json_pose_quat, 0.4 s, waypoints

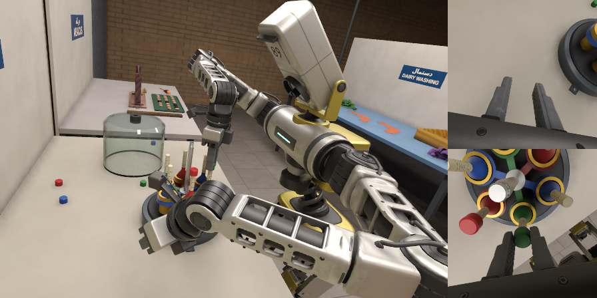R 300 -41 216, 0 1 -100, -51 -86 -1, 22. L 474 202 172, 32 -56 -77, -87 -50 0, 30. Base. Camera 525 645 571, -32 -86 -39, -95 28 16
{"right": {"position": [0.300, -0.041, 0.216], "rotation": [0.003, -0.965, 0.262, 0.000], "gripper": 0.022}, "left": {"position": [0.474, 0.202, 0.172], "rotation": [0.171, 0.813, -0.472, 0.297], "gripper": 0.030}, "base": [0.000, 0.000, 0.000]}

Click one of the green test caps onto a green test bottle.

{"right": {"position": [0.300, -0.042, 0.203], "rotation": [0.000, -0.966, 0.257, 0.002], "gripper": 0.000}, "left": {"position": [0.474, 0.201, 0.171], "rotation": [0.172, 0.812, -0.472, 0.296]}}
